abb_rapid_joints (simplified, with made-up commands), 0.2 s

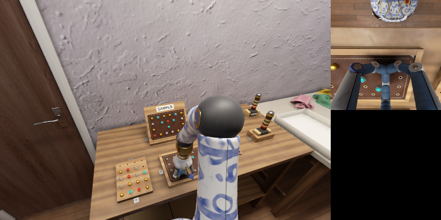R joints 22 24 8 126 -7 30 -68, 409 -91 29, 0 0 -100, 51 86 0, 0, tips 0 -5 130, 7 4 131, -7 4 131. Torso joints 538. Base. Camera 21 124 730, 78 -26 -57, -32 -95 0
MoveAbsJ [21.9,23.9,8.2,126.3,-6.5,30.3,-67.8], v10, fine, tool0;
g_MoveTo 0.0;
Set_thumb [0.0,-5.1,130.3];
Set_index [7.0,4.2,130.8];
Set_middle [-7.4,3.8,130.8];
Set_torso [537.8];
Set_base [0.0,0.0,0.0];

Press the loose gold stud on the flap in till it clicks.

MoveAbsJ [21.9,21.8,8.7,126.1,-6.0,32.7,-67.8], v60, fine, tool0;
Set_thumb [0.0,-12.1,131.3];
Set_index [9.0,5.2,130.8];
Set_middle [-9.4,5.8,130.8];
Set_torso [536.9];
Set_base [0.2,-0.3,0.0];
